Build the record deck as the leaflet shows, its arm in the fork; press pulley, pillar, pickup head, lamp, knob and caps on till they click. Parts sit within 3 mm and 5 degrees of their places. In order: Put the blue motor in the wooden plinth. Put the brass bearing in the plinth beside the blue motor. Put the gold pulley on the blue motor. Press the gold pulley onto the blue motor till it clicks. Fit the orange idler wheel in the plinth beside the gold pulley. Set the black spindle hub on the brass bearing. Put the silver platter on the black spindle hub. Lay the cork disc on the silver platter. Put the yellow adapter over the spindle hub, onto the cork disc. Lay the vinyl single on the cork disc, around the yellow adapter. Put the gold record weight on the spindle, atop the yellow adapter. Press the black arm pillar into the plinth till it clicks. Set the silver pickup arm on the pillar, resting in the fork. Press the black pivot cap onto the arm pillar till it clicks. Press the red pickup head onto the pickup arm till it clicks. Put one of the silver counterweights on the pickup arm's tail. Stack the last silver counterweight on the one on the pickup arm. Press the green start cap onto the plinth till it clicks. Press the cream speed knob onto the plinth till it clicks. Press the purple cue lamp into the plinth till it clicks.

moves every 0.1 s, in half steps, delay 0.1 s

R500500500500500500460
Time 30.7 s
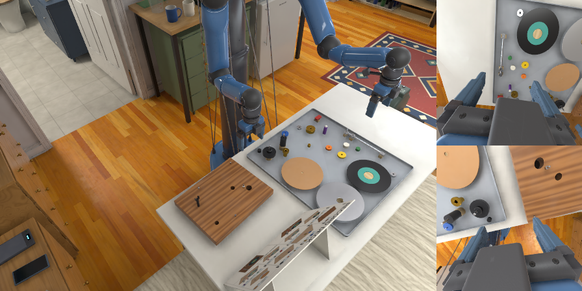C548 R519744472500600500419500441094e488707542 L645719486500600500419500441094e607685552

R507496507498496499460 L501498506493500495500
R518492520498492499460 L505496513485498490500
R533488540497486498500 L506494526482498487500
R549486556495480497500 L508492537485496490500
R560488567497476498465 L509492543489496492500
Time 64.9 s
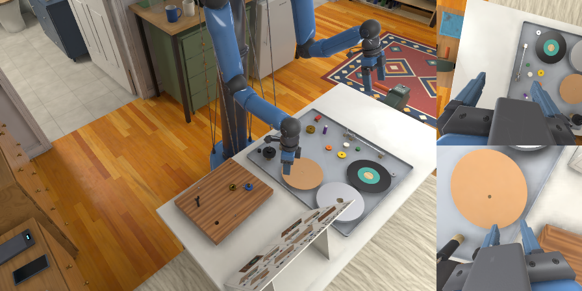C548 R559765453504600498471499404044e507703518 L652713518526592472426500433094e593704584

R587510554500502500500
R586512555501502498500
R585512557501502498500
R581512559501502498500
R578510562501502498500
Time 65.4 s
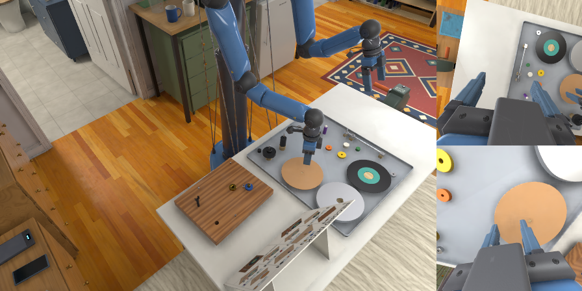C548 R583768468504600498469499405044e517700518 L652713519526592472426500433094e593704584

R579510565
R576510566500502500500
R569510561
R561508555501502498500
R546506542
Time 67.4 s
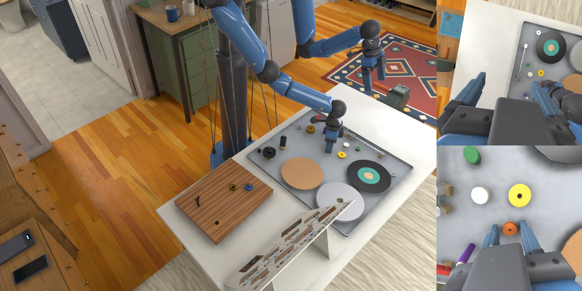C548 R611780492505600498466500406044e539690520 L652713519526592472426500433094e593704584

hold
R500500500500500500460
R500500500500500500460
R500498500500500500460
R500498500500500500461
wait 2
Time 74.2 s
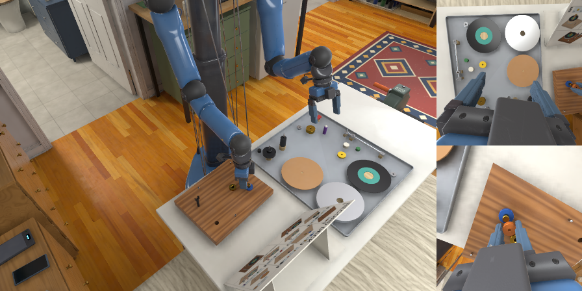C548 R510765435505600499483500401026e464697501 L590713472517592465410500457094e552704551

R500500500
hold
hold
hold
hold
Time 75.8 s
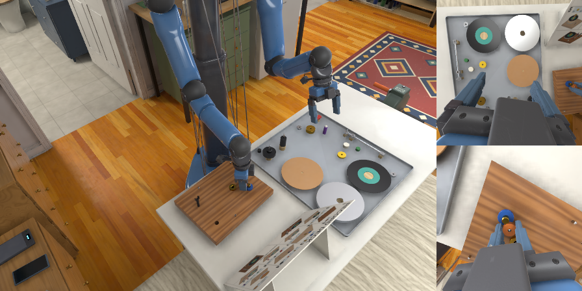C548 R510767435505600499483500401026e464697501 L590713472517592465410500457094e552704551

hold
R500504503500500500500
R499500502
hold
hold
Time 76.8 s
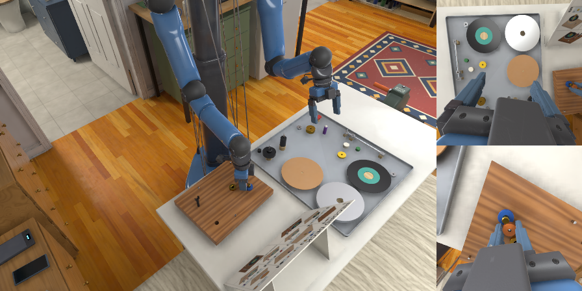C548 R510767435505600499483500401033e463697502 L591713471517592466410500457094e552704551

R500496500500500500529
R500494500
R500480500
R500462503
R512442518500504500500
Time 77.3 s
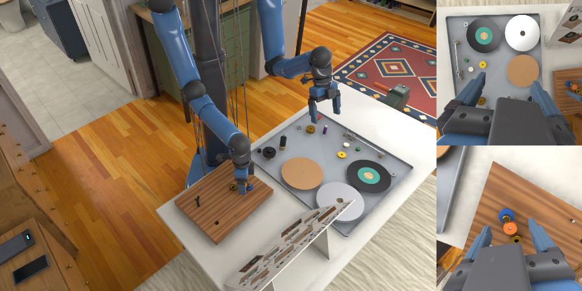C548 R510765435505600499483500401077e463697502 L591713471517592465410500457094e552704551

R525432537500508500500
R540444562500512500500
R553462581500518500500
R562478593500520500500
R564492594502520501500
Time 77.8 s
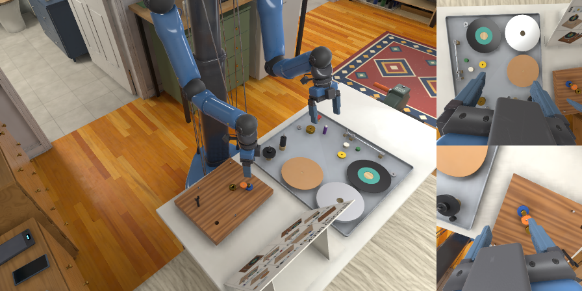C548 R518751447505600497474499404077e463700509 L590713471517592466410500457094e552704551

R563504595503520500500
R560510591501520498500
R556518584501518498500
R549526573503516500500
R537524555502512501500
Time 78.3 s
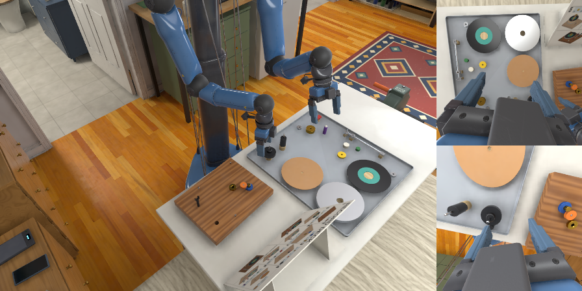C548 R535752472505600497456499410077e466701519 L591713471517592466410500457094e552704551

R525518537500508500500
R513510519
hold
hold
hold
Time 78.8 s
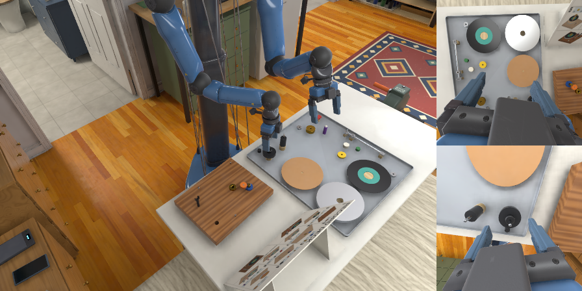C548 R541756481504600497450499413077e468701521 L591713471517592465410500457094e552704551

hold
R500512500
R501526498
R501536498
R500540500
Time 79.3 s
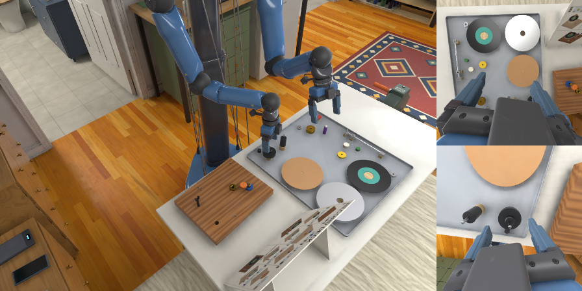C548 R541759481504600497450499413077e468701521 L591713472517592465410500457094e552704551

R500542500
R500542500
R500534500
R500522500
R500510500501500498500
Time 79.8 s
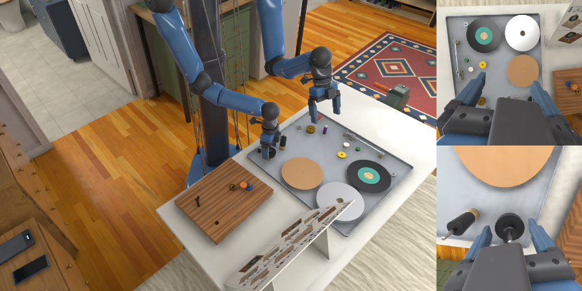C548 R541770481504600497450500413077e469701520 L591713471517592465410500457094e552704551

hold
hold
R499500502
hold
hold
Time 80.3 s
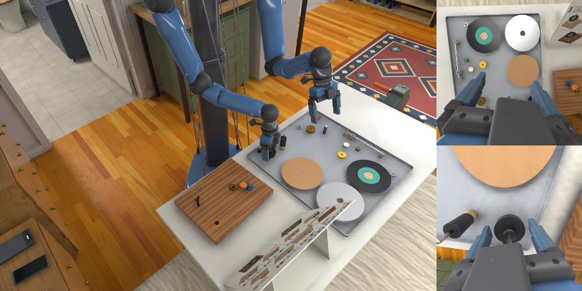C548 R541771481505600498450500413077e469701520 L591713471517592465410500457094e552704551

R500500500500500500460
R500500500500500500460
R500498500500500500460
hold
R500500500
R500500500500500500460
R500500500500500500490
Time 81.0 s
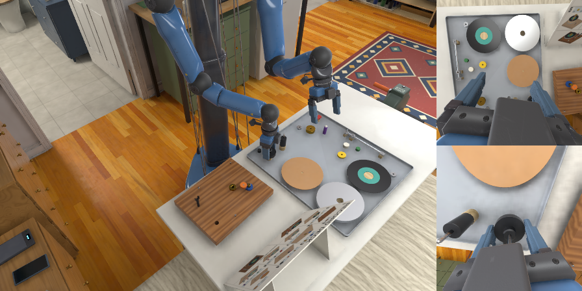C548 R541771481505600498450500413059e469701520 L591713471517592465410500457094e552704551

R500500500500500500490
R500490500500500500490
R500472500
R500448500
R500424500
R491414491
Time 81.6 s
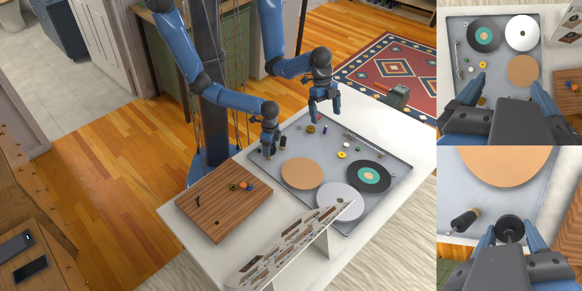C548 R541765480505600497450500413059e468701521 L591713471517592466410500457094e552704551

R477412477
R458436456500502500500
R440474436499504502500
R428500422500506503500
R425508418
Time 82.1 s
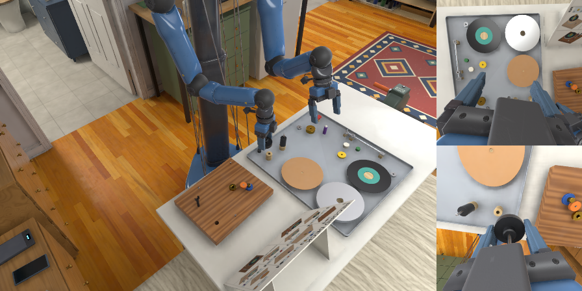C548 R533748472505600497449500414059e465702519 L591713472517592465410500457094e552704551

R427508419500504500500
R428508422497506500500
R428508422
R428508422499504502500
R431510424500504500500
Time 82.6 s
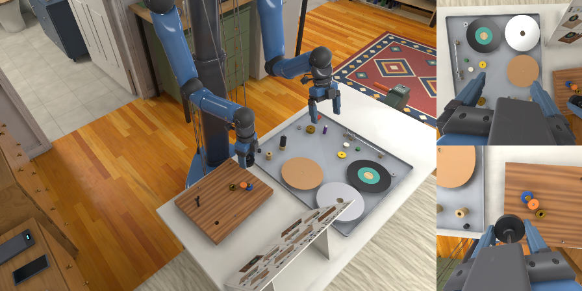C548 R512750450505600497446500416059e459702513 L591713471517592465410500457094e552704551

R438518432500504500500
R456526452
R480532476
R495528497
R500512503
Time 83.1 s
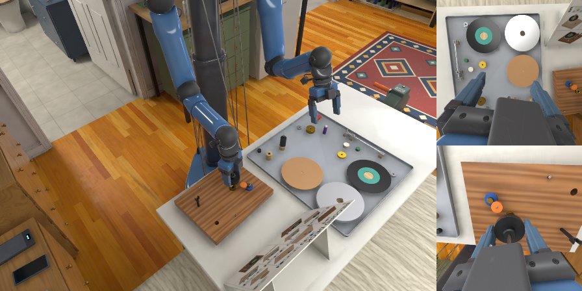C548 R499756435505600498443501418059e457700506 L590713471517592466410500457094e552704551

hold
R500498500
hold
R500500500
R499502502
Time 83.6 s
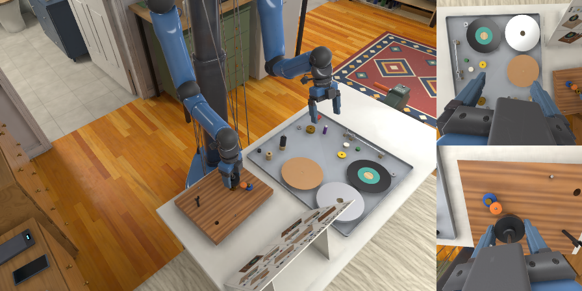C548 R499758435504600497443500418059e457700506 L591713471517592465410500457094e552704551

R500506503
R500508503
R500508500
R500510500
R500510500
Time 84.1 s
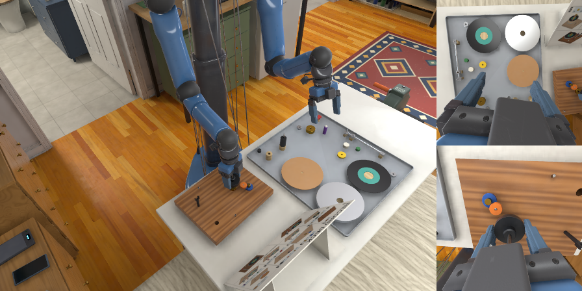C548 R499760435504600497443500418059e457700506 L591713471517592465410500457094e552704551

R500510500
R499510502
R500510500
R500510500
R500508500
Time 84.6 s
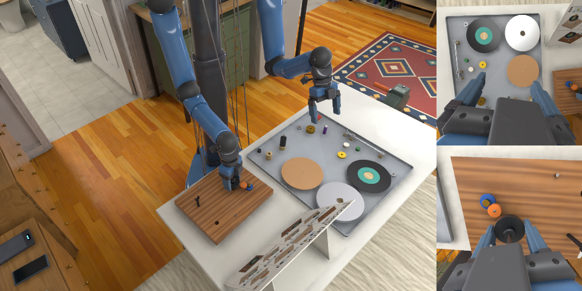C548 R499763435504600497443500418059e457700506 L591713471517592466410500457094e552704551

R499510502
R499510502
R500510500
R500510500
R500510500
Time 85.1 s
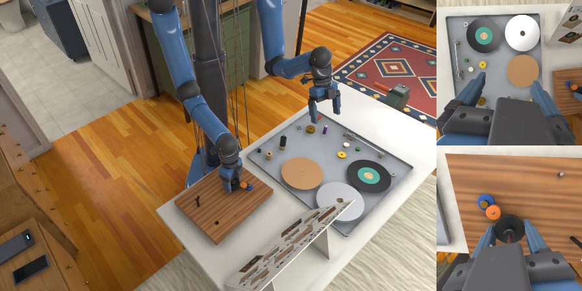C548 R499766435504600497443500418059e457700506 L591713471517592465410500457094e552704551

R500508500
R500506500
hold
hold
hold
